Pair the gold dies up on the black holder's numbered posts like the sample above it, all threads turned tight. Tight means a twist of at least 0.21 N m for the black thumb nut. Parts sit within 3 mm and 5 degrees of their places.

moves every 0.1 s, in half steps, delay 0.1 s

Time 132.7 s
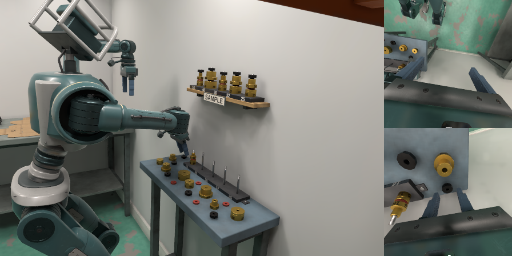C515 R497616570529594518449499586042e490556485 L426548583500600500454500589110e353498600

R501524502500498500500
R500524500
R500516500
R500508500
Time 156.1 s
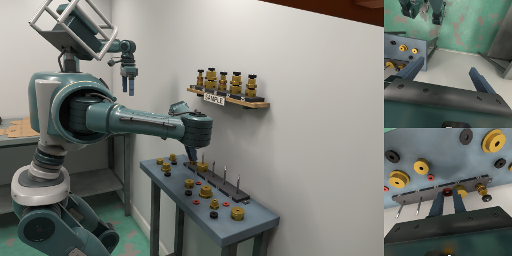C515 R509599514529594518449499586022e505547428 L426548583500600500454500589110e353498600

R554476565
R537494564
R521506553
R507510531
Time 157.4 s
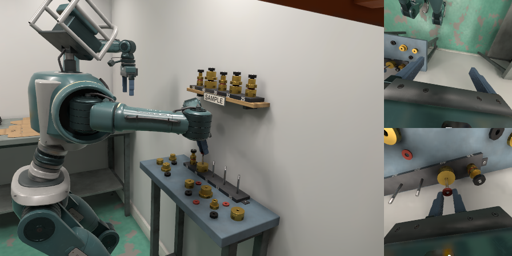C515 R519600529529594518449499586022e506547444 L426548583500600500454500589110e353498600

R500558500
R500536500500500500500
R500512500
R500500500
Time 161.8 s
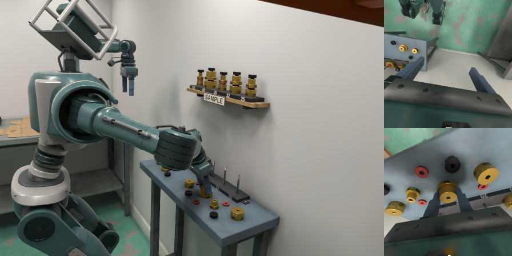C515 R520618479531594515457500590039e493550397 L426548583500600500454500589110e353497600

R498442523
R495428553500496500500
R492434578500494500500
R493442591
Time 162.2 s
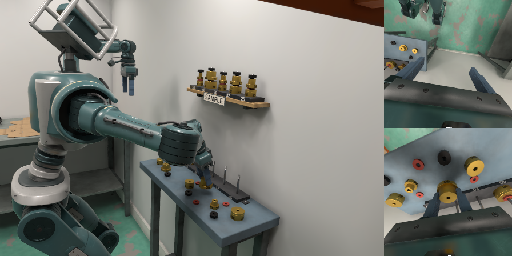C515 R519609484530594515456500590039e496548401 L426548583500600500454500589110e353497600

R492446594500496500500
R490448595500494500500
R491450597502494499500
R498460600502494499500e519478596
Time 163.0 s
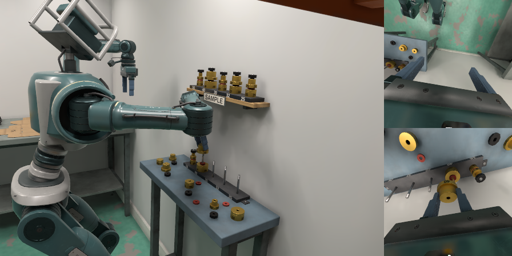C515 R517591524529594518450499586039e506541439 L426548583500600500454500589110e353498600

hold
hold
hold
hold
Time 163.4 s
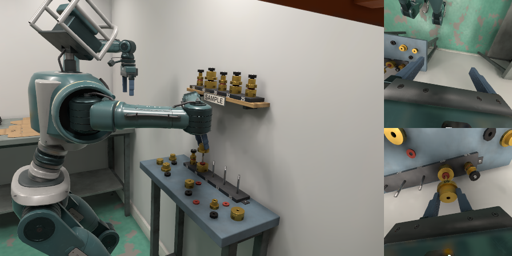C515 R518592529529594518448499586039e506542443 L426548583500600500454500589110e353498600

R502508499
R502518499
R502532499
R500542500
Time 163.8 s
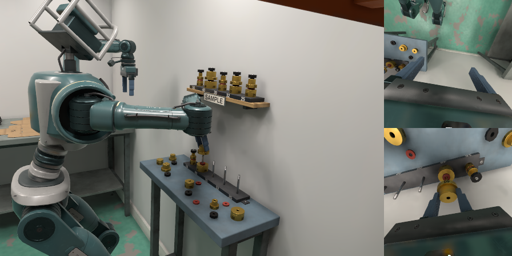C515 R518595529529594518448499586039e506543443 L426548583500600500454500589110e353498600

R500552500
R499552498
R500534500
hold
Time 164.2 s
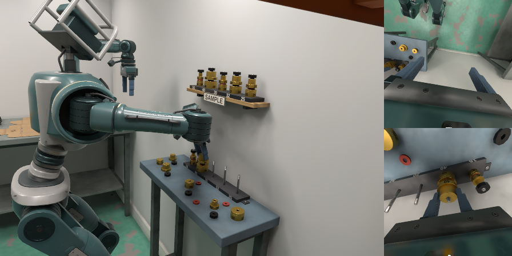C515 R518605529529594518448499586039e506548443 L426548583500600500454500589110e353498600

hold
hold
R500500500500502500510
R500500500500502500509
R500500500500500500500
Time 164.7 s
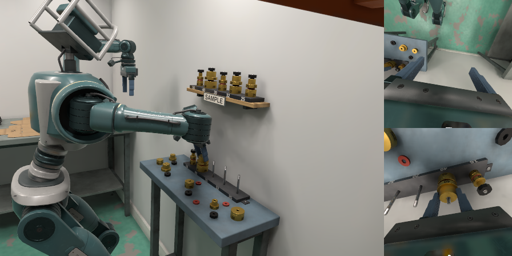C515 R518606529529594518449499586044e506548443 L426548583500600500454500589110e353498600

hold
R496496498
R477482489
R452468483500500500494
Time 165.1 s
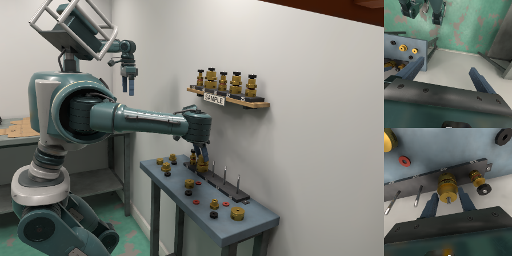C515 R518605528529594518449499586048e506548443 L426548583500600500454500589110e353498600

R430478501
R420500526
R425526551
R436542563
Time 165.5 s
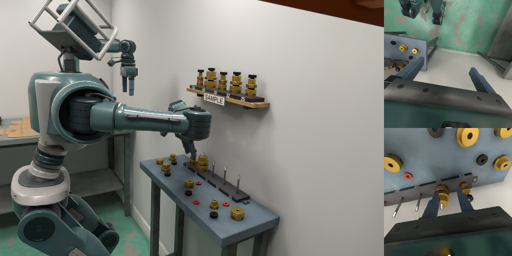C515 R503603530529594518449499586042e506547445 L426548583500600500454500589110e353498600

R441550569
R441550569
R451540558
R462532545
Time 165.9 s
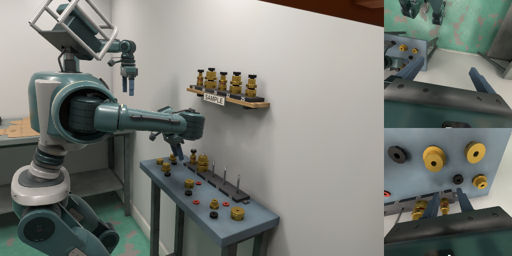C515 R490613544529594518449500586042e502552462 L426548583500600500454500589110e353497600

R480518524
hold
hold
hold
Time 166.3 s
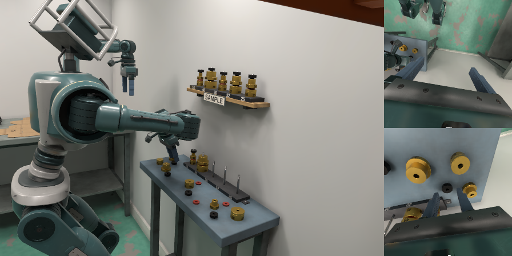C515 R486616549529594518449499586042e499555469 L426548583500600500454500589110e353498600

hold
R500512500500498500500
R500524500
R500526500500498500500
R500516500
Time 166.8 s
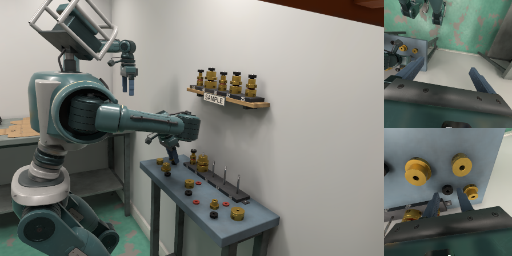C515 R486619549529594518448499586042e499557469 L426548583500600500454500589110e353498600

R500510500
R500504500500500500460
R500500500500502500460
R500500500500502500460
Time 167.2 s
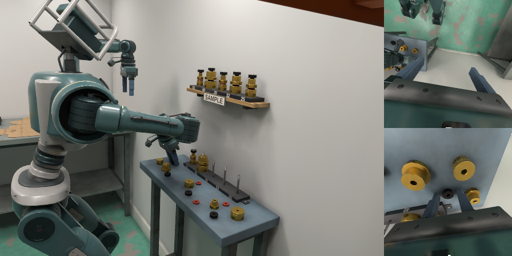C515 R486621549529594518448499585040e498557469 L426548583500600500454500589110e353498600

hold
R500500500
hold
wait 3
R506468494
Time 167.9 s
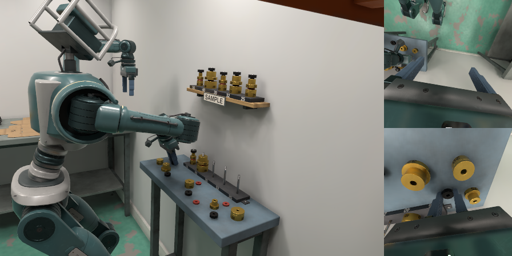C515 R486621549529594518449499586026e498557469 L426548583500600500454500589110e353498600

R518434487
R538420470
R554426455
R566430447
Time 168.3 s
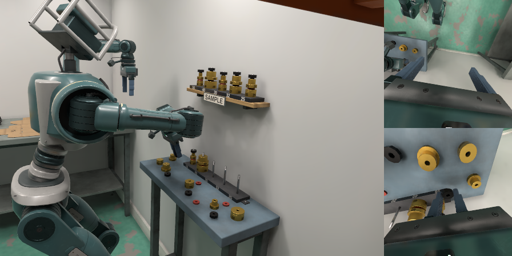C515 R494606543529594518448499586026e502549461 L426548583500600500454500589110e353498600

R570434445
R575446447
R580460451
R576484463
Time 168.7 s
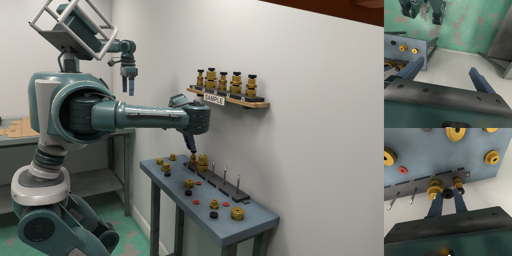C515 R507595533529594518448499586026e505544450 L426548583500600500454500589110e353498600

R564504477
R539510490
R515506498
hold
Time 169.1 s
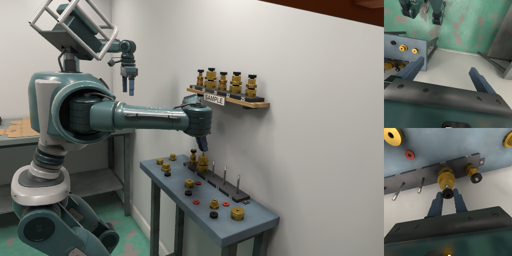C515 R518595529529594518448499586026e506543443 L426548583500600500454500589110e353498600

R500500500
hold
R500508500
R500516500
R500522500
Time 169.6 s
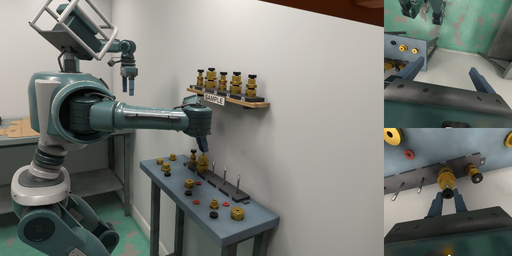C515 R518596529529594518449500586026e506543443 L426548583500600500454500589110e353498600

R500522500
R500514500
hold
hold
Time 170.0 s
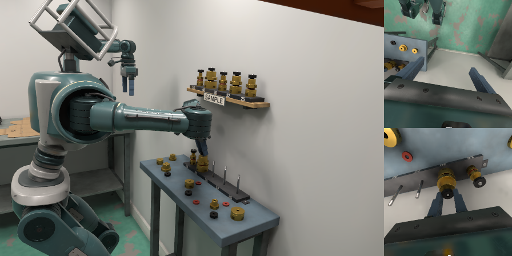C515 R518600529529594518448500586026e506545443 L426548583500600500454500589110e353498600

R500500500500500500510
R500500500500502500504
R511504503
R527508509
R527510514
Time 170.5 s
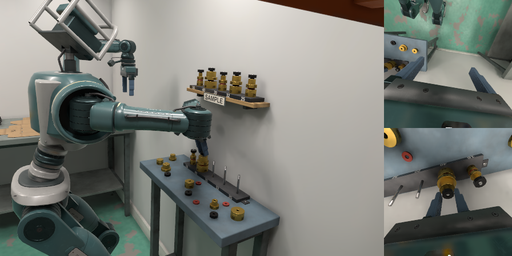C515 R520600529529594518449500586030e506546444 L426548583500600500454500589110e353498600

R512506516500500500500
R479502504
R444500478
R441500466
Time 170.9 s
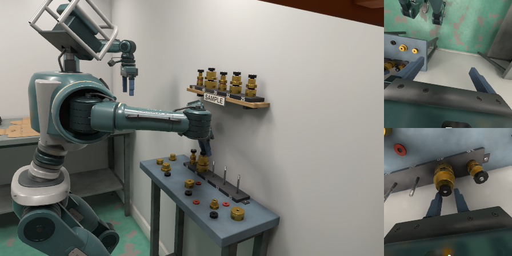C515 R520602530529594517449500586031e506546444 L426548583500600500454500589110e353498600

R467500473
R513498494
R555500520
R556500534
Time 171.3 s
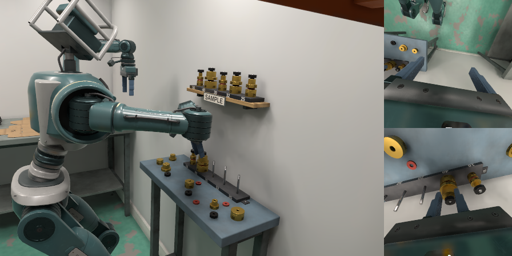C515 R515601526529594518449499586030e506546441 L425548583500600500454500589110e353498600

R531500528
R487500506
R447498479
R441500466
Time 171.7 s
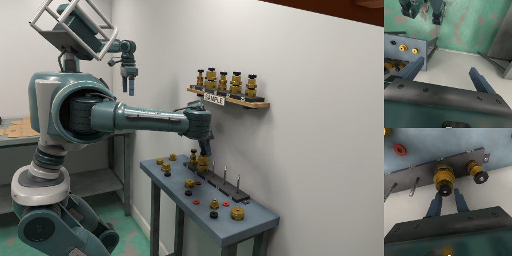C515 R521602531529594518449499586031e506546446 L426548583500600500454500589110e353498600

R469500472
R513500494
R553500521
R556500534500500500500
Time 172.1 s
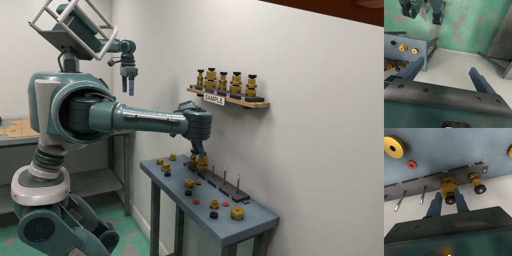C515 R517601527529594518449499586031e506546443 L425548583500600500454500589110e353498600

R531500528
R487500506
R447498479
R441500466
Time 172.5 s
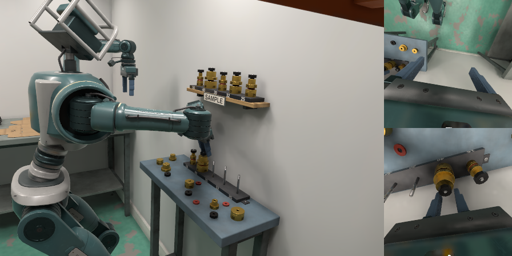C515 R521602531529594518449499586031e506546446 L426548583500600500454500589110e353498600

R469498472
R515500493
R556500522
R557500535
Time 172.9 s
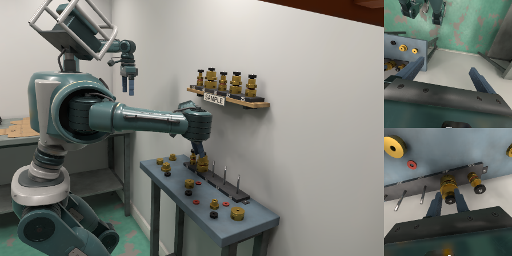C515 R517601527529594518448499586031e506546443 L425548583500600500454500589110e353498600

R531500528
R486500504
R446500477
R441500466
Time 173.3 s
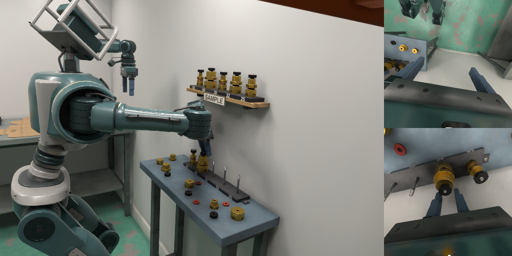C515 R521601531529594518449499586031e506546446 L426548583500600500454500589110e353498600

R467500473
R515500493
R555502520
R557500535
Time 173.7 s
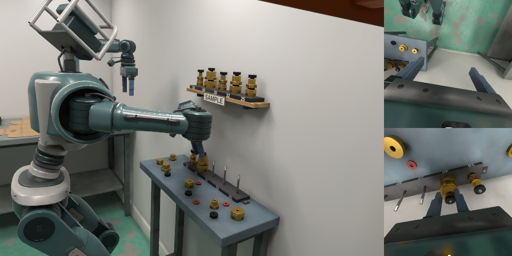C515 R515601526529594518449499586030e506546441 L426548583500600500454500589110e353498600

R531500528
R487500506
R447500479
R441500466
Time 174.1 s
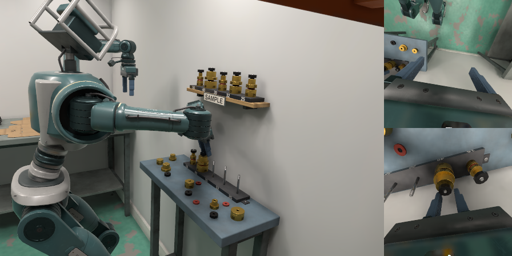C515 R521602531529594518449499586031e506546446 L426548583500600500454500589110e353498600

R466500472
R513500494
R553500521
R557500535
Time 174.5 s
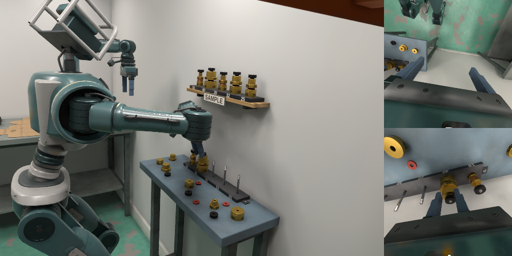C515 R515601526529594518449499586031e506546441 L426548583500600500454500589110e353498600

R531500528
R487500506
R444498478
R439500469
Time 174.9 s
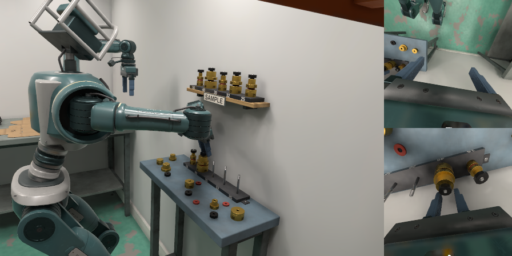C515 R520602530529594518449500586031e506546444 L426548583500600500454500589110e353498600

R462500484
hold
hold
hold
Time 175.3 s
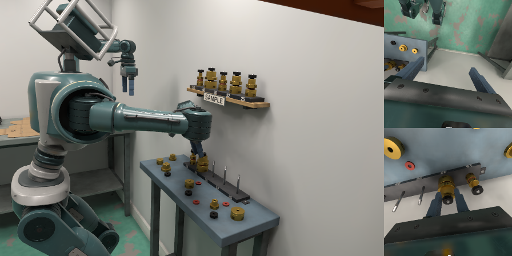C515 R513601527529594518449499586030e506546442 L426548583500600500454500589110e353498600

R502498492
R510496489
R539496509
R558498530500498500500
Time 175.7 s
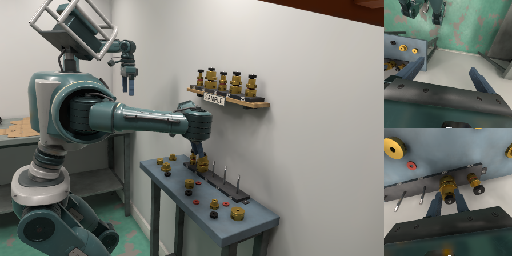C515 R515601526529594518449499586030e506546442 L426548583500600500454500589110e353498600

R533500520500492500500
R492502498500484500500
R479500492500482500500
R489500497502484499500
